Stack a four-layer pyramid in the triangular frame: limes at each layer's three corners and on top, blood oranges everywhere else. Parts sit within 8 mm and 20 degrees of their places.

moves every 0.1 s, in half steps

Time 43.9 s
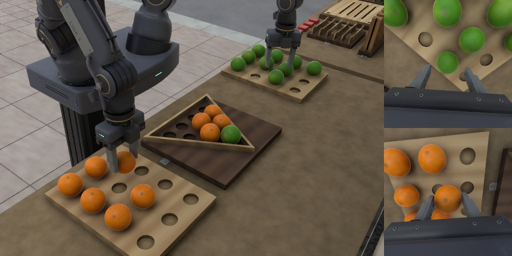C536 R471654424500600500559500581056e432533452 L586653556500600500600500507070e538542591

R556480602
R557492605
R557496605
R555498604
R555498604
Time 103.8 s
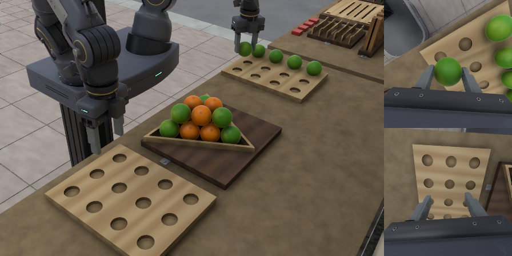C536 R462636416500600500547500588070e419527459 L557650578500600501594500533056e516528597

L453484404498510500500
L450486401498510500500
L452486401500510502500
L452486401500510502500
L454486402500510500500
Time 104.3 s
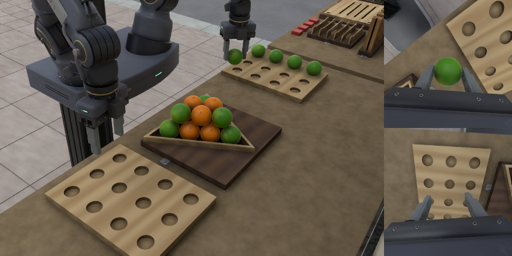C536 R462636416500600500547500588070e419527459 L545647553500600501597500525056e516526591

L450486399498510500500
L452486401498510500500
L453486404500510502500
L451486403500510500500
L452486401498510500500
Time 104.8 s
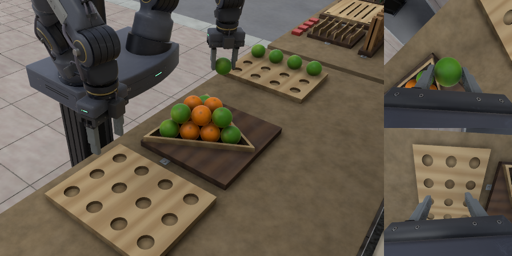C536 R462636416500600500547500588070e419527459 L533644528500600501599500516056e519527578

L452488401498510500500
L451492403500510502500
L455498406500510502500
L462506422e510520435
L470514441498504500500e509520445
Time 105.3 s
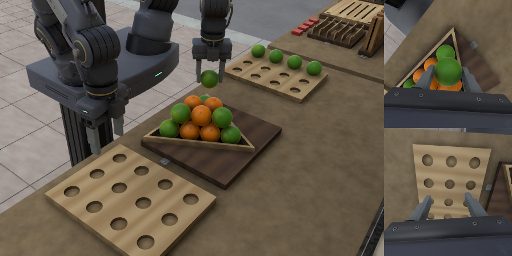C536 R462636416500600500547500588070e419527459 L521643503500600501600500508056e520531560

L483512470
L494504491
L500500502
hold
hold
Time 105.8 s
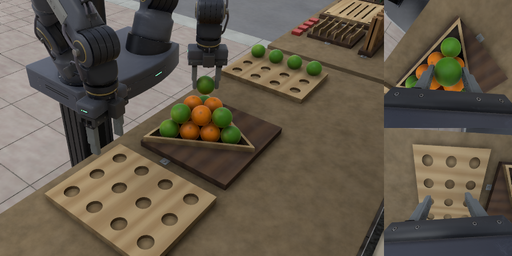C536 R462636416500600500547500588070e419527459 L519645499500600500600500507056e521532556

hold
L501498504
hold
hold
L499498504
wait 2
L498520502
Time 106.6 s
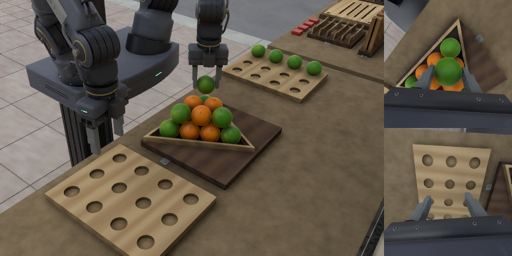C536 R462636416500600500547500588070e419527459 L520644499500600500600500507056e521532556

L498538500
L498544498
L498534498
L498522500
L500512500500502500514
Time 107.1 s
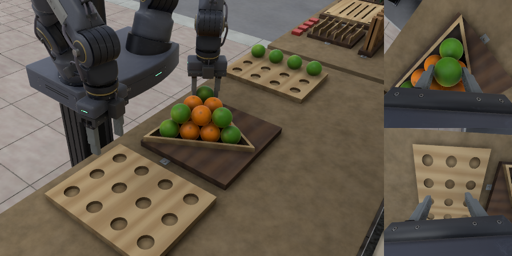C536 R462636416500600500547500588070e419527459 L519654498500600500600500507056e523536550

hold
L500500502500500500500
hold
hold
hold
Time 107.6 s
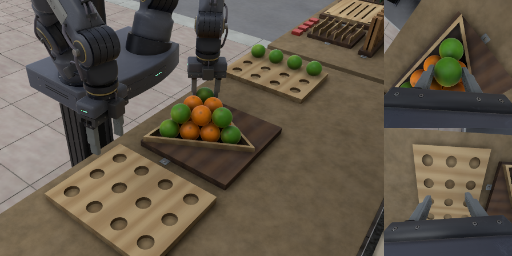C536 R462636416500600500547500588070e419527459 L519654498500600500600500506056e523536549

hold
hold
hold
hold
L500494502
L500468502
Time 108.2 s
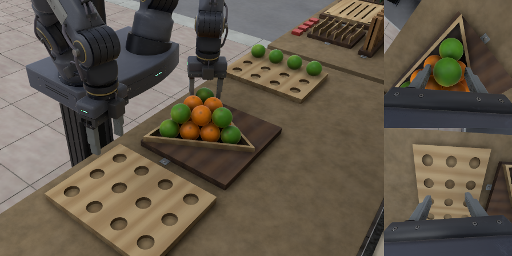C536 R462636416500600500547500588070e419527459 L519653498500600500600500506070e523536549

L504440509
L524434535
L545446565
L561470587
L566490594
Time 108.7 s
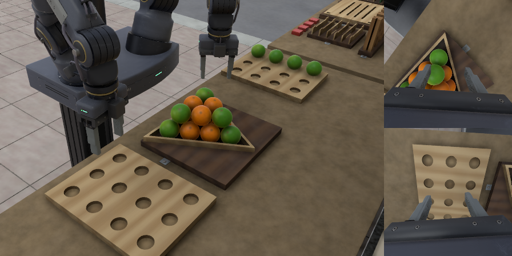C536 R462636416500600500547500588070e419527459 L529641512500600500600500506070e521529566

L569504597
L567508596
L569510599
L569510597
L566512594
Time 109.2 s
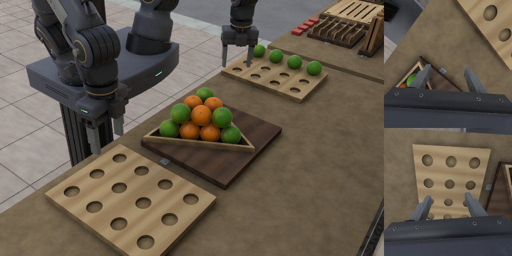C536 R462636416500600500547500588070e419527458 L547644536500600500600500506070e521528583

L566512594
L566510594
L567510596
L568510594
L567510596
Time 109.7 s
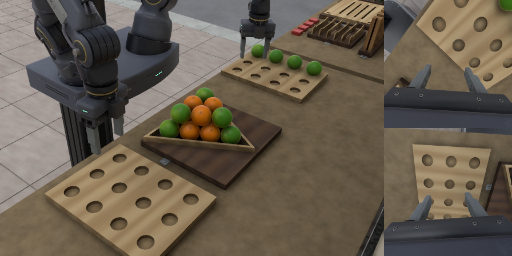C536 R462636416500600500547500588070e419527459 L564647560500600500600500506070e522530592

L565510596
L566510594
L569510597
L569512597
L568512594
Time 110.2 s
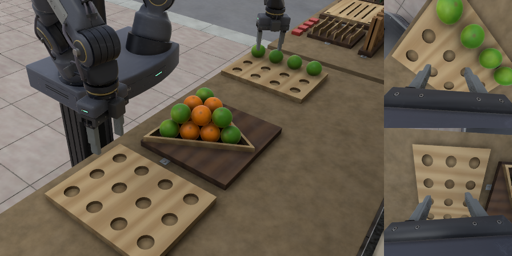C536 R462636416500600500547500588070e419527459 L582650585499600500600501506070e528535599

L562514589
L554516580
L541518561
L524512535
hold
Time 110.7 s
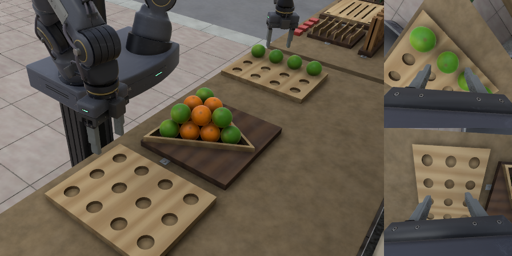C536 R463636416500600500547500588070e419527459 L593654600499600500600501506070e535543604

hold
L498498500
L498502500
L498524500
L496548499
